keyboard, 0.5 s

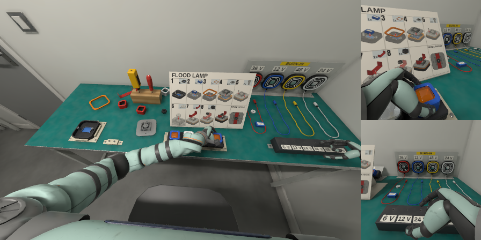R 608 485 203, -64 72 27, 38 0 93, 34, tips 13 7 104, 12 70 105, 5 37 62. L 177 537 289, 69 73 -4, -5 -1 -100, 31, tips 13 -9 104, 12 -67 105, 5 -38 53. Base. Camera 597, 0 80 59, 100 1 0

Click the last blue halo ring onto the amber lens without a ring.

L> r1 x15 thumb 2 0 0
